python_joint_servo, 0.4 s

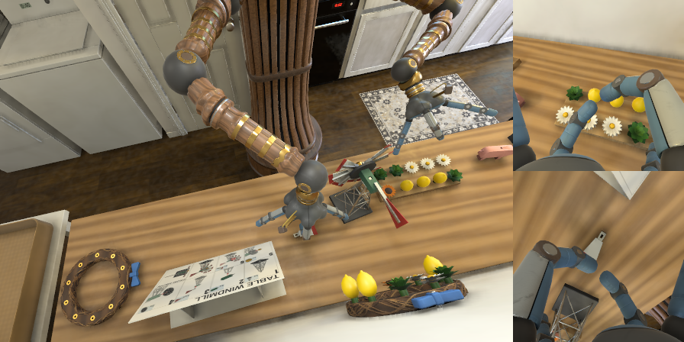R joints 26 97 -112 75 96 -67 -123, 845 -160 941, 13 -4 -99, -98 14 -13, 12, tips 0 -16 163, 145 0 158, 0 16 163, -146 0 157. L joints 85 69 -111 135 -5 -70 -145, 686 394 1009, 90 22 -39, 43 -62 65, 13, tips 0 16 163, 146 0 158, 0 -16 163, -146 0 158. Torso joints 332. Base. Camera 1043 -287 1754, -47 2 -88, 20 97 -9
right.servo_j([0.449, 1.701, -1.961, 1.306, 1.673, -1.173, -2.155])
right.gripper.move(0.012)
right.move_thumb(0.000, -0.016, 0.163)
right.move_index(0.145, 0.000, 0.158)
right.move_middle(0.000, 0.016, 0.163)
right.move_ring(-0.146, 0.000, 0.157)
left.servo_j([1.476, 1.198, -1.940, 2.358, -0.092, -1.222, -2.530])
left.gripper.move(0.013)
left.move_thumb(0.000, 0.016, 0.163)
left.move_index(0.146, 0.000, 0.158)
left.move_middle(0.000, -0.016, 0.163)
left.move_ring(-0.146, 0.000, 0.158)
torso.move(0.332)
base.move(0.000, 0.000, 0.000)

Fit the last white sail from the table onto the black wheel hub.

right.servo_j([0.345, 1.560, -1.985, 1.029, 1.724, -1.240, -2.445])
right.move_thumb(0.000, -0.015, 0.163)
left.servo_j([1.479, 1.190, -1.952, 2.352, -0.108, -1.215, -2.527])
left.gripper.move(0.014)
left.move_index(0.145, 0.000, 0.158)
torso.move(0.338)
